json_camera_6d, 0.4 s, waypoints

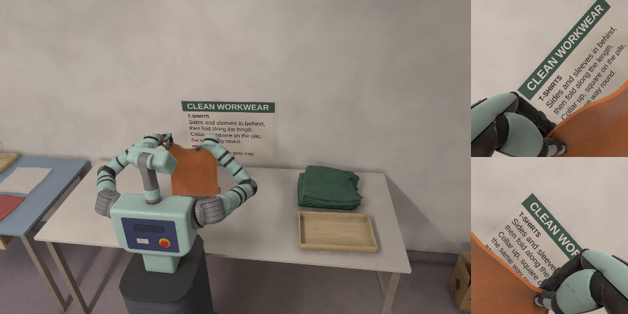R -123 -62 2017, 6 51 86, -2 -86 51, 0, tips 15 36 104, 18 43 106, 4 38 105. L -361 -72 2061, 19 52 83, -27 84 -47, 0, tips 13 -31 105, 18 -43 106, 3 -40 105. Base. Camera 1449, -6 -83 -55
{"right": {"position": [-0.123, -0.062, 2.017], "rotation": [-0.998, 0.050, 0.044, -0.020, -0.857, 0.515], "gripper": 0.000, "thumb": [0.015, 0.036, 0.104], "index": [0.018, 0.043, 0.106], "middle": [0.004, 0.038, 0.105]}, "left": {"position": [-0.361, -0.072, 2.061], "rotation": [0.946, 0.134, -0.296, -0.266, 0.842, -0.470], "gripper": 0.000, "thumb": [0.013, -0.031, 0.105], "index": [0.018, -0.043, 0.106], "middle": [0.003, -0.040, 0.105]}, "base": [0.000, 0.000, 0.000]}

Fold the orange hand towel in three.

{"right": {"position": [-0.129, -0.001, 2.004], "rotation": [-0.998, 0.051, 0.037, -0.021, -0.816, 0.578], "gripper": 0.000, "thumb": [0.019, 0.075, 0.078], "index": [0.014, 0.014, 0.088], "middle": [0.004, 0.026, 0.096]}, "left": {"position": [-0.366, -0.009, 2.046], "rotation": [0.943, 0.133, -0.305, -0.284, 0.802, -0.526], "gripper": 0.000, "thumb": [0.020, -0.075, 0.077], "index": [0.013, -0.014, 0.088], "middle": [0.004, -0.026, 0.096]}, "base": [0.000, 0.000, 0.000]}
